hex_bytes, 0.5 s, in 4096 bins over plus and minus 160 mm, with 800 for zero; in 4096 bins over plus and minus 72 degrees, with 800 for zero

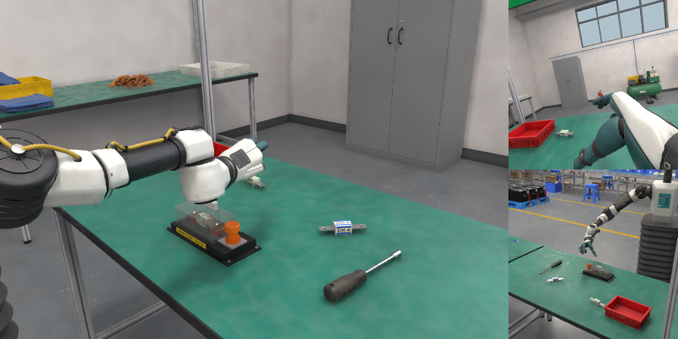R -50 323 926, -12 49 87, 82 -45 36, 96, tips 15 -12 123, 23 106 124, 6 106 125, -10 40 66, -22 39 60. Base. Camera 513, -1 35 94, 100 4 0

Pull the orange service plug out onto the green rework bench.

6A777C5399E77F7865000800800800800800800800800800800800800800800800800800800
